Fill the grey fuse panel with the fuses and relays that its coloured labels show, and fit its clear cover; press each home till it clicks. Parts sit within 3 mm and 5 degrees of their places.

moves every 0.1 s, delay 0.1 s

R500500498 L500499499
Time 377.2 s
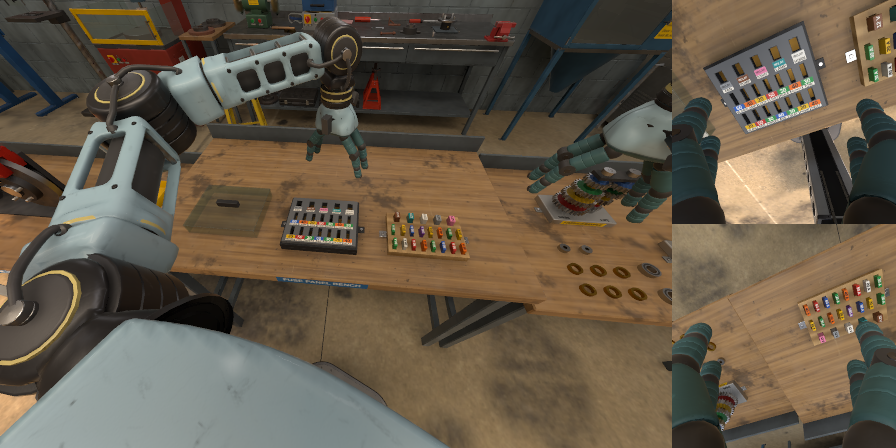C553 R600569312500600500412500548112t519434631i519566631m481566631r481434631e607527236 L501589360500600500588500452112t519566631i519434631m481434631r481566631e433545326

B502503503
B507512512
B513525524
B518537535
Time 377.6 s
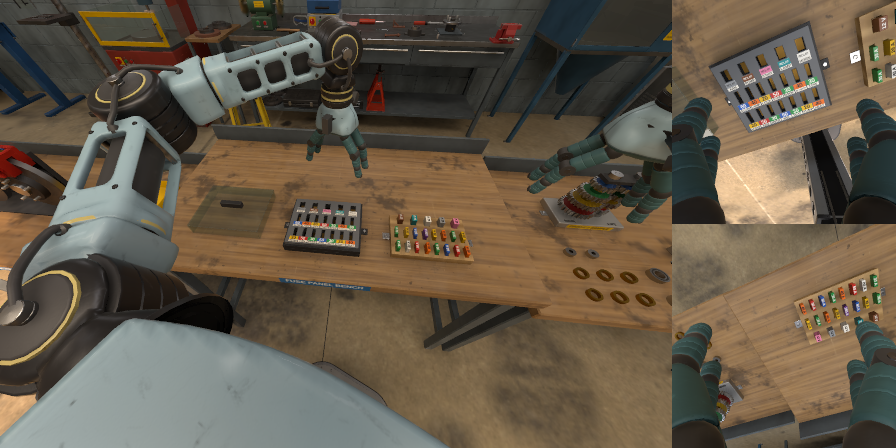C552 R600569313499600501412499548112t519434631i519566631m481566631r481434631e605527239 L501588361499600501588501452112t519566631i519434631m481434631r481566631e432546329

R492499507 B522546544
B525552550
R497498499 B527555553
L500498495 B527554552
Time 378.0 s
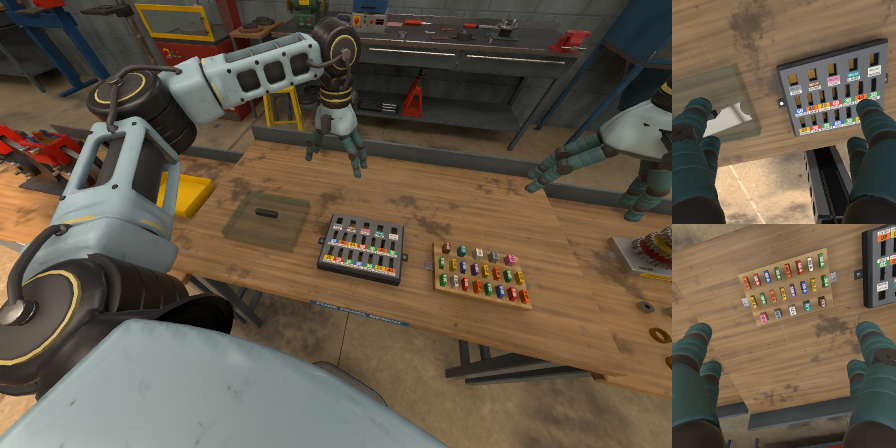C553 R600569312500600500412500548112t519434631i519566631m481566631r481434631e607527236 L501589360500600499588500452112t519566631i519434631m481434631r481566631e434545325

B525551549
B522545543
B518536535
B513525525
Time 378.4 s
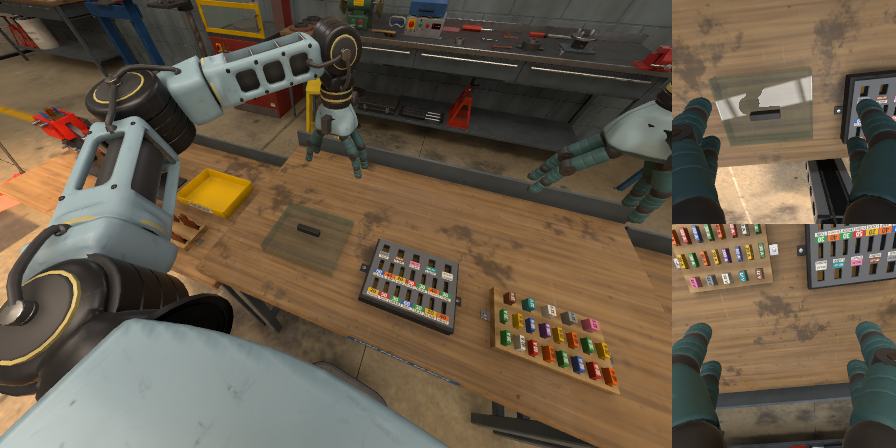C553 R600569311500600499412501548112t519434631i519566631m481566631r481434631e610527232 L502589360500600499588499452112t519566631i519434631m481434631r481566631e436545323

B507513513
hold
hold
hold
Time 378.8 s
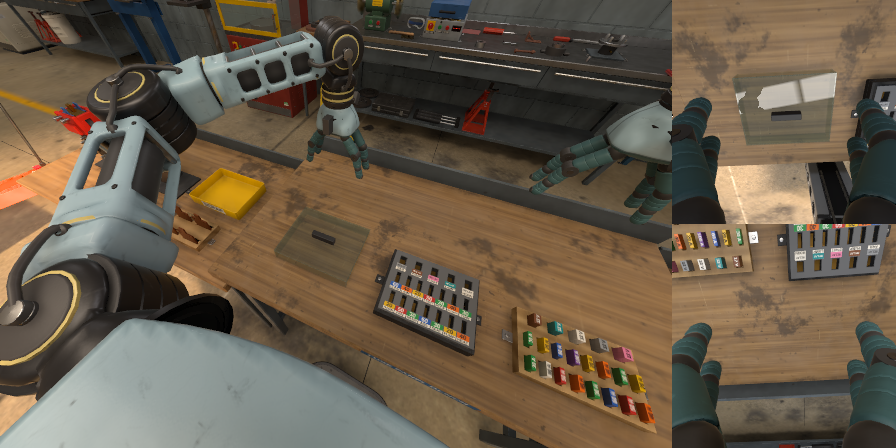C553 R601569311500600500412500548112t519434631i519566631m481566631r481434631e608527235 L502589360500600500588500452112t519566631i519434631m481434631r481566631e434545326

hold
hold
L497501502
hold
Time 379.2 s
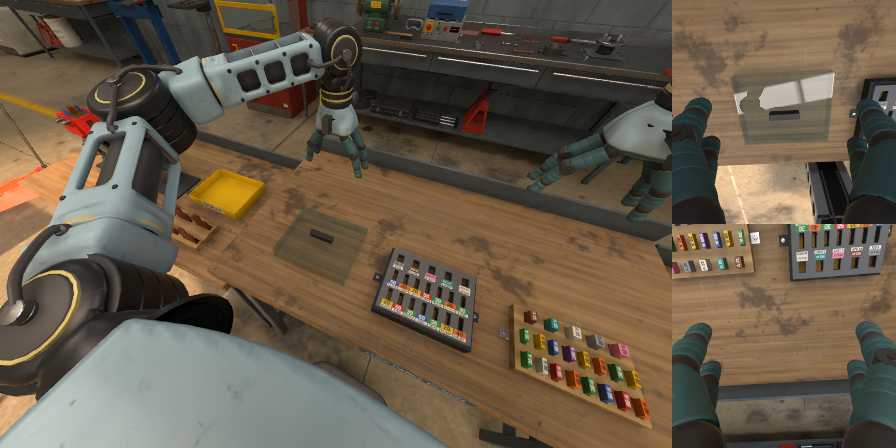C553 R600569312500600500412500548112t519434631i519566631m481566631r481434631e608527236 L501589360500600500588500452112t519566631i519434631m481434631r481566631e434545325

hold
Rt500501500i500499500m500499500r500501500 L501499497500499500500t500499500i500501500m500501500r500499500
R502502497501496500500t500512500i500488500m500488500r500512500 L500500497500496500500t500488500i500512500m500512500r500488500
R503505496503491501500 L499502498500492500500
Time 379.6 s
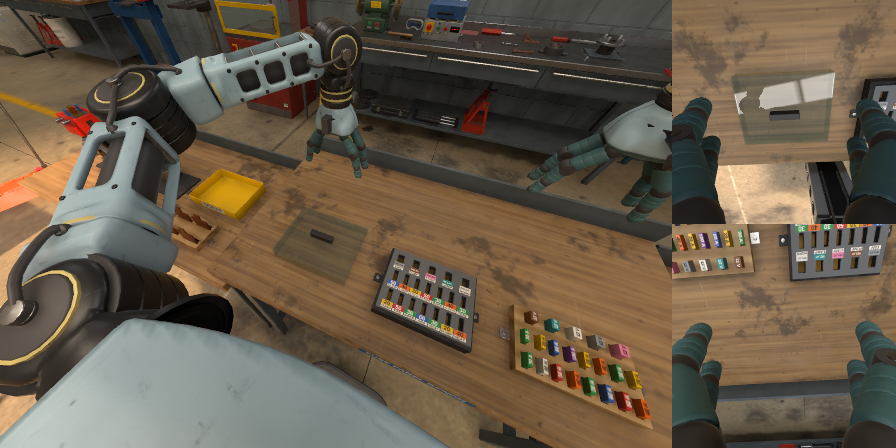C553 R600569312500600500411500547109t519437632i519563632m481563632r481437632e607527236 L501589360500600500589500454110t519563631i519437631m481437631r481563631e433546326

R507509492504488501500t500511500i500489500m500489500r500511500 L498503496500488500500t500489500i500511500m500511500r500489500
R511512488505486502500t500511499i500490499m500490499r500510499 L497505494500486500500t500489500i500511500m500511500r500489500
R516516485505485502500t500511500i500489500m500489500r500511500 L497507491500485500500t500489500i500511500m500511500r500489500
R518519483505484502500t500511500i500489500m500489500r500511500 L496508490500484500500t500489500i500511500m500511500r500489500
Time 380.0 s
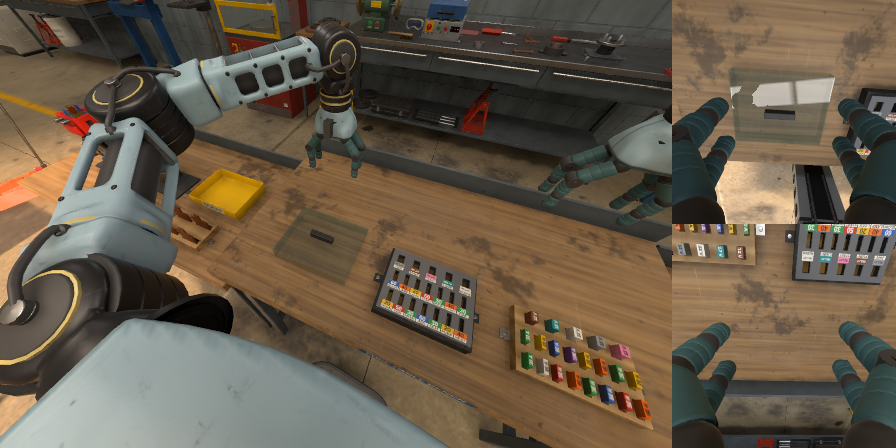C553 R604574308497600506404496529076t519455631i519547631m481547631r481453631e612530230 L500591358500600500596500471076t519545631i519453632m481453632r481547631e432546326

R519521482505483502500t500512500i500489500m500489500r500511500 L496510489500483500500t500489500i500511500m500511500r500489500
R519521482506482502500t500512500i500489500m500489500r500511500 L495512488500482500500t500489500i500511500m500511500r500489500
R519521482506481502500t500512500i500489500m500489500r500511500 L495514487500481500500t500489500i500511500m500511500r500489500
R519521481506480502500t500512500i500488500m500488500r500512500 L494515487500480500500t500490500i500511500m500511500r500489500
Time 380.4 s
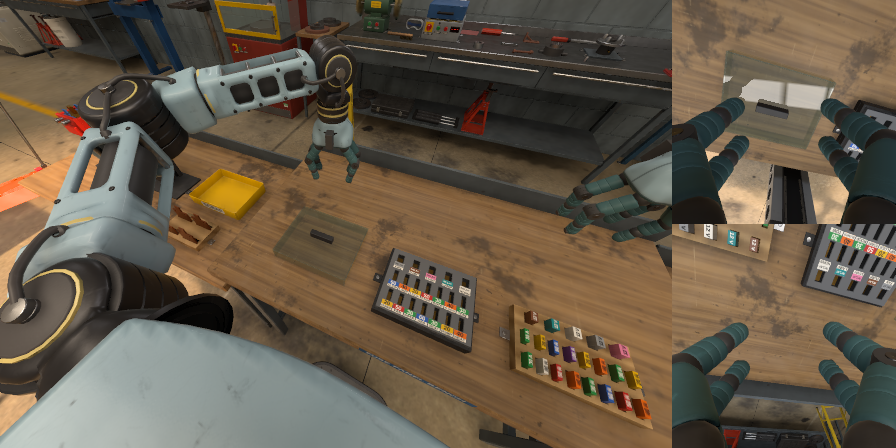C553 R610581303493599511401492510053t519467631i519536631m481536631r481464631e618536221 L499595355500600500599500490054t519534631i519464632m481464632r481536632e429548325

R519521481506479502500t500510500i500488500m500488500r500512500 L494515486500480500500t500495500i500505500m500505500r500495500
R519521481506479502500t500505500i500489500m500489500r500511500 L494515487500479500500t500496500i500505500m500505500r500495500
R519521481507479502500t500503500i500494500m500494500r500506500 L494514487500479500500t500496499i500505499m500505499r500495499
R519521481507479502500t500504499i500496499m500496499r500504499 L494515487500479500500t500490498i500514497m500514497r500486497
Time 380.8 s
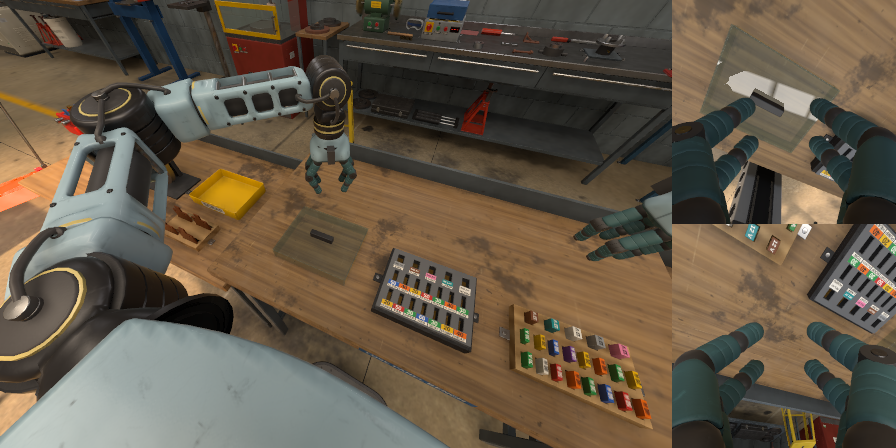C553 R617589297487598517402490483031t519476631i519524632m481524632r481476632e621543211 L497601351500600500599500515040t519527631i519471631m481471631r481529631e425550324

R519521481507479502500t500509497i500488496m500488496r500512496 L494515487500479500500t500500499i500502500m500502500r500498500
R519521481507479502500t500501500i500499500m500499500r500501500 L494515487500479500500t500503500
R519521481507479502500t500498501 L494515488500479500500t500505501
R519521480507479502500 L495516488500479500500
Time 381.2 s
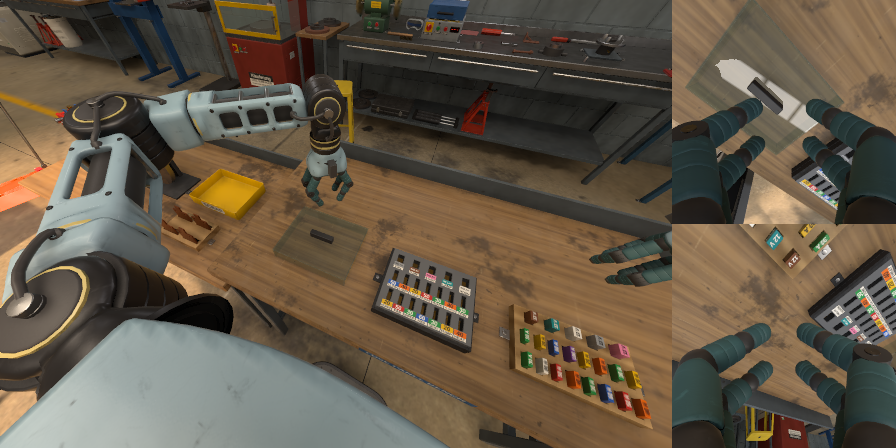C553 R624596291479596521410490458024t519480631i519520631m481520631r481480631e623548204 L495606347500600501592500540036t519526631i519474631m481474631r481526631e422552323

R518522480506479502500 L495516488499479500500i500499500m500499500r500501500e495503498
R519522480506479501500t500499500i500501500m500501500r500499500 L495516488500479500500e496501498
R519522481506479501500 L495517489500479500500
R519523481506480501500 L495517490500480500500
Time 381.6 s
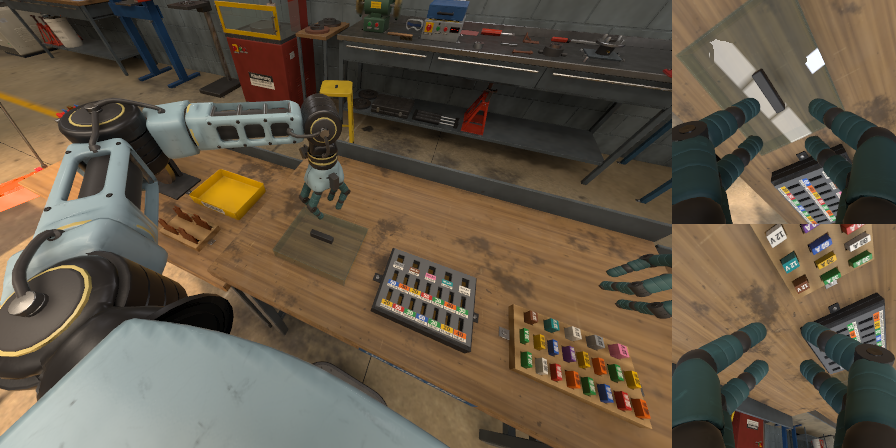C553 R631604284472593522424492436028t519478631i519522631m481522631r481478631e623552199 L494612343500600501578500562038t519527631i519473631m481473631r481527631e420553322

R518523482506481502500 L495517491500481500500
R517524482506482502500 L495516492500482500500
R517525482506483502500 L496515493500483500500
R516527483505484501500 L497514494500483500500
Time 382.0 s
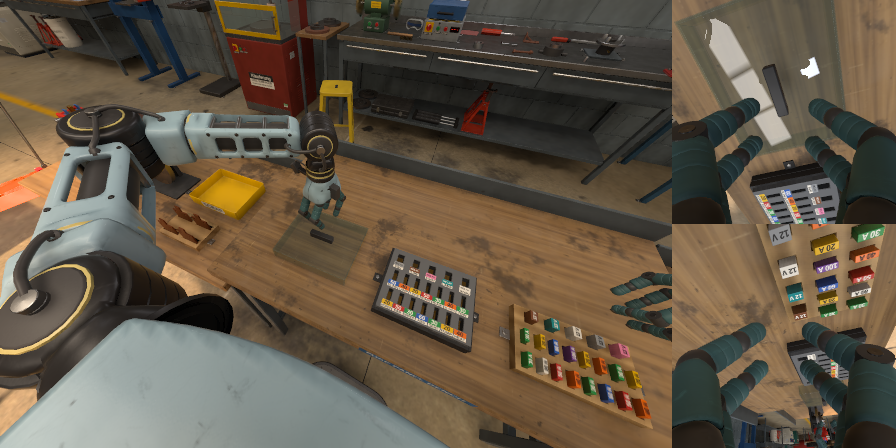C553 R637613278464591521441495420028t519478631i519522631m481522631r481478631e623555198 L492618340500600500562500578038t519527631i519473631m481473631r481527631e419555321

R514527485505485501500 L498512496500484500500
R511527488504486501500e502504509 L498511497500485500500
R507524492503489500500 L498509498500488500500
R504520495502493500500 L498507499500490499500
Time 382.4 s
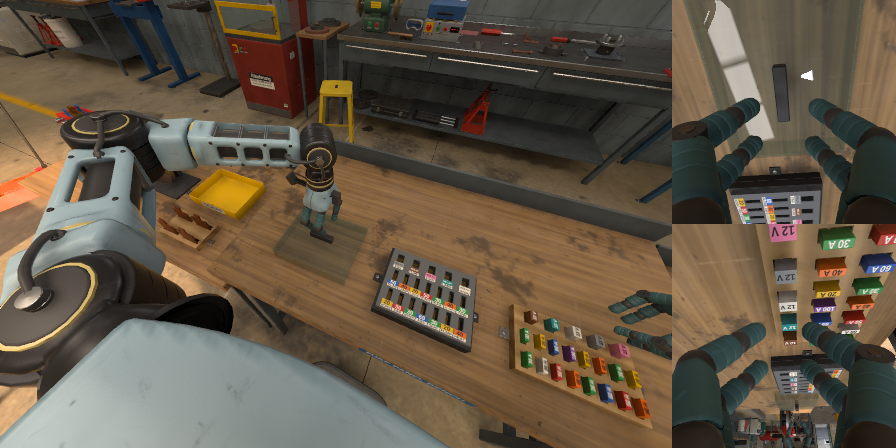C553 R642623274459589519455499410028t519478631i519522631m481522631r481478631e623557200 L492622339499600500547500589038t519527631i519473631m481473631r481527631e418556322

R501515497 L499505499
R499510498 L499504499
R498505499501499499500
hold
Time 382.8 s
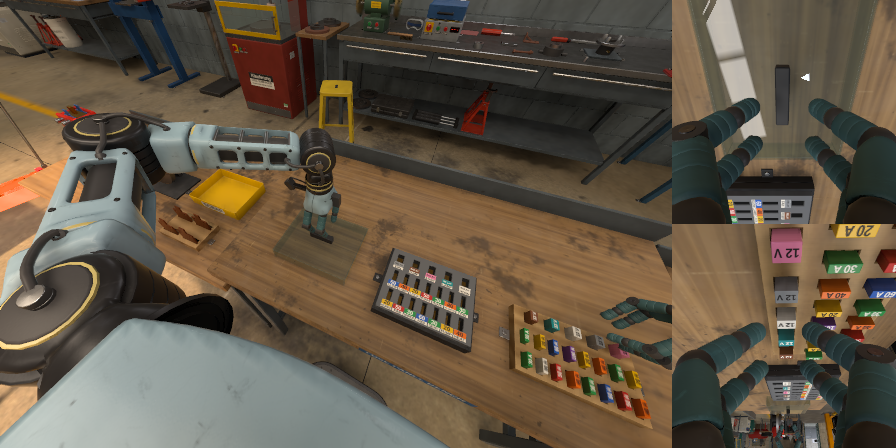C553 R642627273458589519458500409028t519478631i519522631m481522631r481478631e623558201 L492624339500600500542500591038t519527631i519473631m481473631r481527631e418557321

R499500500
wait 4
R498498499 L498499499
hold
L498499499
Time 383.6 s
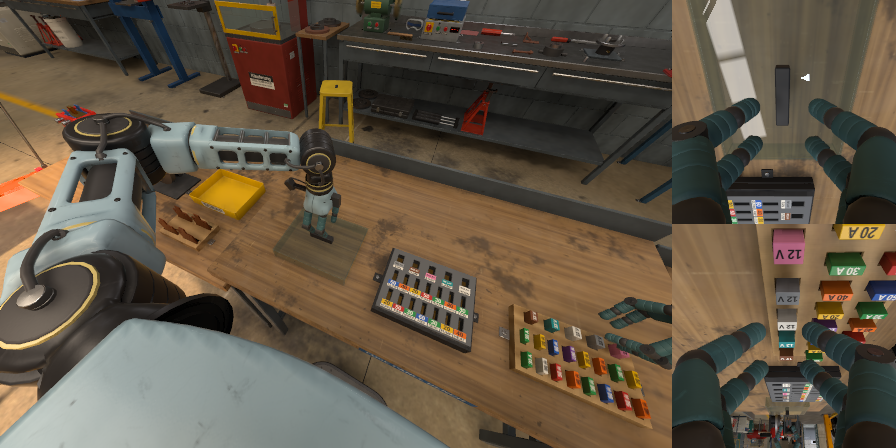C553 R642627273459589519459500409028t519478631i519522631m481522631r481478631e623558201 L492624339500600500542500591038t519527631i519473631m481473631r481527631e418557321

hold
hold
R498506499
R498513498
R498522498
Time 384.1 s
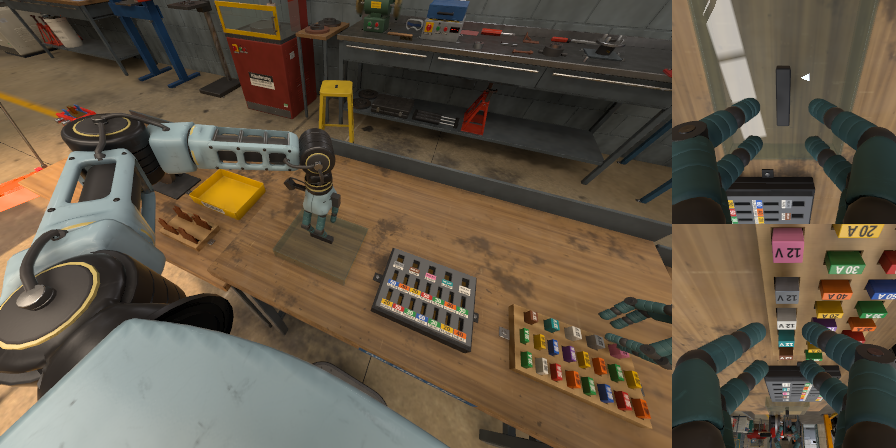C553 R642628273459589519459501409028t519478631i519522631m481522631r481478631e623559201 L492624339500600500542500591038t519527631i519473631m481473631r481527631e418557321

R498526498
R498523498
R498517498t500505500i500495500m500495500r500505500
R498510499t500509497i500487496m500487496r500513496
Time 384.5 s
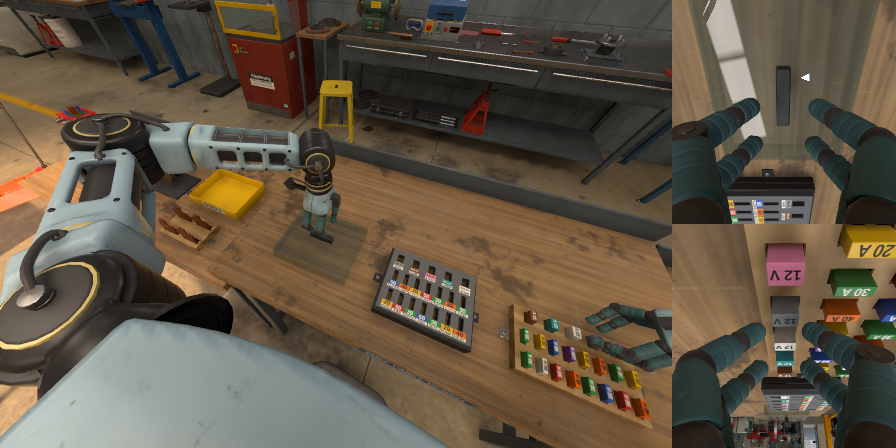C553 R641637273459589519459500409028t519478631i519522631m481522631r481478631e623561203 L492624339500600500542500591038t519527631i519473631m481473631r481527631e418557321

R499505499500500500500t500504500i500496500m500496500r500504500
Rt500509497i500486495m500487495r500513495
R499499499t500515494i500476489m500480490r500520490
R499490499t500517492i500473487m500478488r500522488
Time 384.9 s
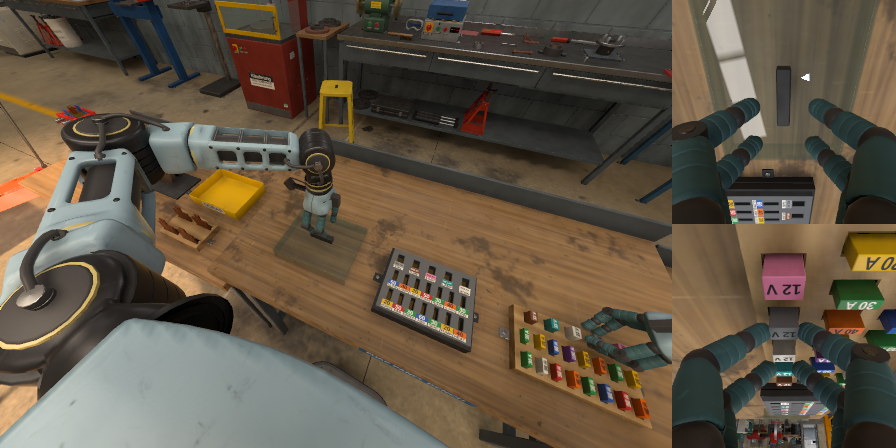C553 R641639273458589519459500409018t519483630i519517630m481507627r481493627e623562203 L492624339500600500542500591038t519527631i519473631m481473631r481527631e418557321

R498477500t500516494i500476490m500487494r500513494
R492461503t500513495i500479491m500492497r500508497
R482453508t500511496i500481492m500494498r500506498
R466462516t500510497i500483493m500496498r500504498
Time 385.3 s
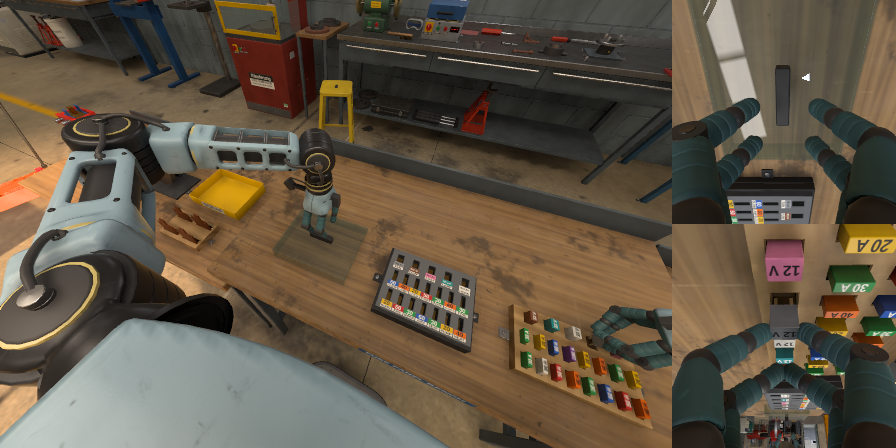C553 R639628274459589519458500409017t519484630i519517631m481506627r481494627e623559200 L492624339500600500542500591038t519527631i519473631m481473631r481527631e418557321

R452477523t500508498i500485495m500498499r500502499
R443491528t500507498i500487496m500499500r500501500
R440497530i500489497m500501501r500499501e501495513 Le501500502
R439499531t500506498i500491497m500502501r500498501
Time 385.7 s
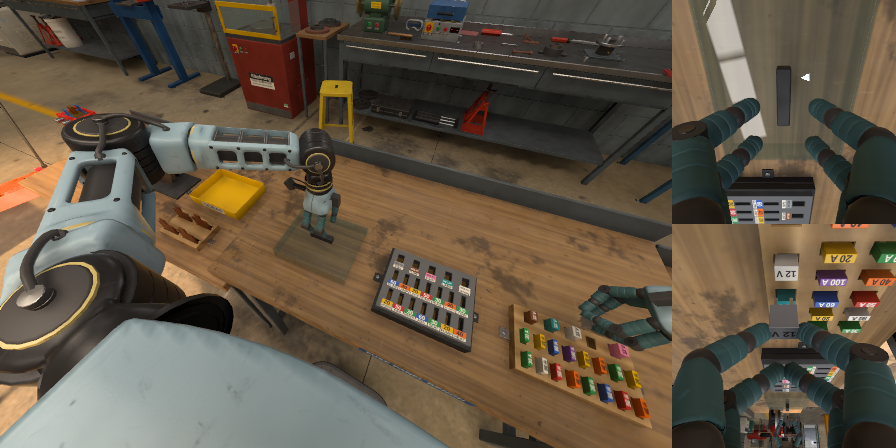C553 R624622282459589519458500409018t519483630i519517631m481507627r481493627e623557200 L492624339500600500542500591038t519527631i519473631m481473631r481527631e418557321

R439499530t500504499i500493497m500504501r500496501
R438499530t500503500i500494499m500505502r500495502
R438499530t500502500i500495499m500505502r500495502
R438500530t500504499i500494498m500502501r500498501
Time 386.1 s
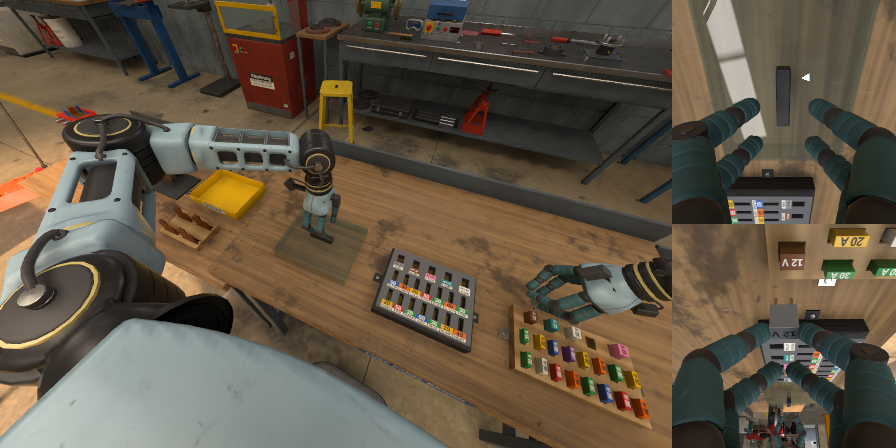C553 R600622294459589519459500409019t519482631i519518631m481512629r481489629e623556209 L492624339500600500542500591038t519527631i519473631m481473631r481527631e418557321

R439500530t500503499i500495498m500502500r500498500e494496538
R439499530i500496498m500502500r500498500e492496542
R439499530t500502499i500497499m500503501r500497501e489495544
R439499530t500503499i500496499m500501501r500499501e486496545
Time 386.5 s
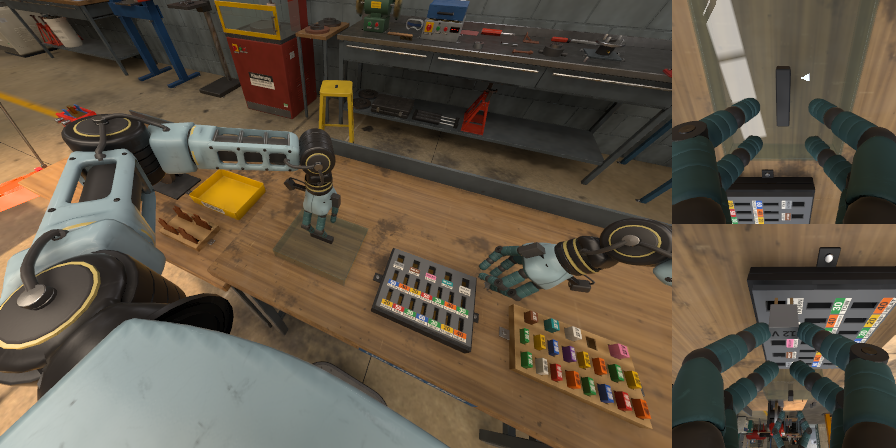C553 R582622304459589519459500409020t519482631i519518631m481513629r481487629e621555222 L492624339500600500542500591038t519527631i519473631m481473631r481527631e418557321

R439499529t500505498i500492497m500496499r500504499
R439499529t500507498i500489497m500493498r500507498
R440500530t500506498m500494498r500506498
R442502530i500490497m500497499r500503499
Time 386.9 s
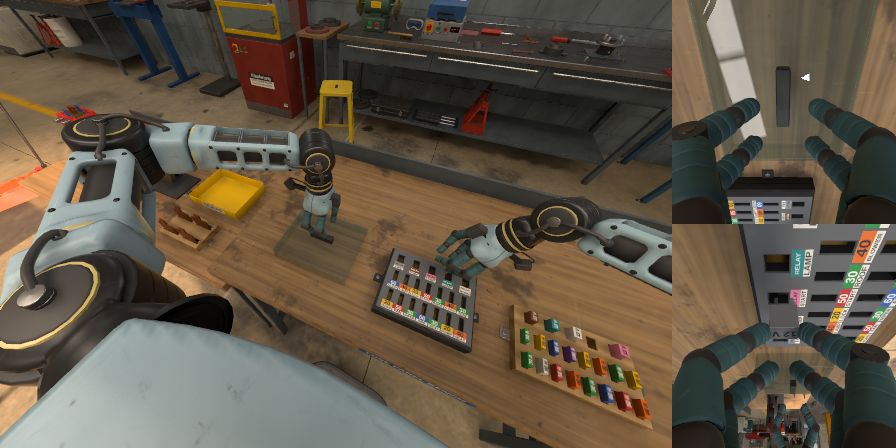C553 R558622316459589519459500409018t519483631i519518631m481509629r481491629e614554239 L492624339500600500542500591038t519527631i519473631m481473631r481527631e418557321

R445506527t500504499i500492497m500501500r500499500
R460511519t500503499i500494498m500504501r500496501
R476515511i500495499m500505502r500495502
R490513504t500502500i500496499
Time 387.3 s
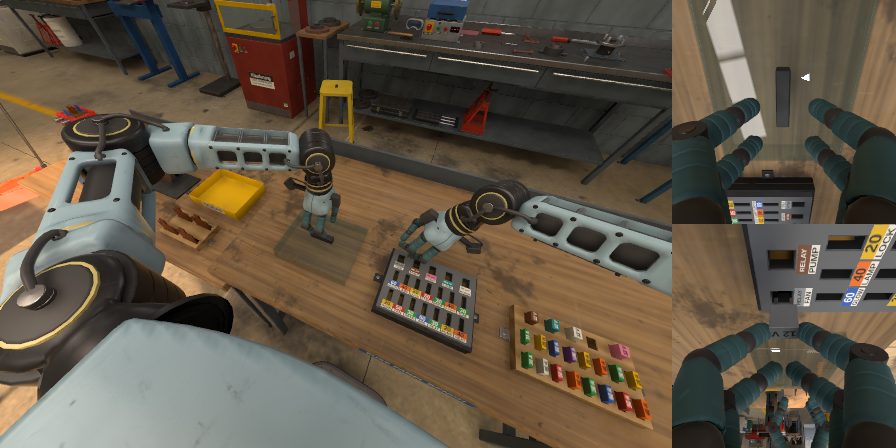C553 R544624323459589518459500409019t519483631i519518631m481511629r481489629e606555250 L492624339500600500542500591038t519527631i519473631m481473631r481527631e418557321

Rt500503500i500495499m500502501r500498501
hold
Rt500503499i500495499m500501500r500499500
Ri500496499
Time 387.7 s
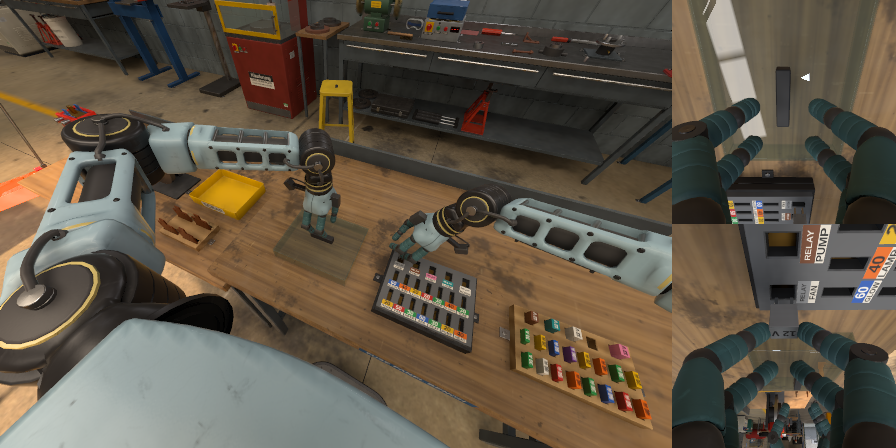C553 R542627324458589519459500409020t519482631i519518631m481513630r481487630e605556251 L492624339500600500542500591038t519527631i519473631m481473631r481527631e418557321

Rt500502499i500497499m500502500r500498500
hold
R501500498
R502500498 L500499498
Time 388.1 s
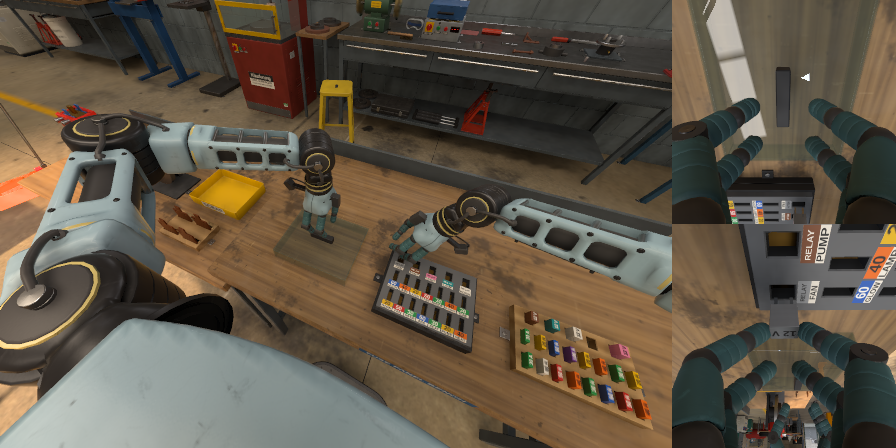C553 R542627324458589519459500409020t519482631i519518631m481515630r481485630e605556251 L492624339500600500542500591038t519527631i519473631m481473631r481527631e418557321

Rt500504499i500494498m500498500r500502500
Ri500492497m500496499r500504499
Rt500505499
Rt500504499i500493498m500498499r500502499
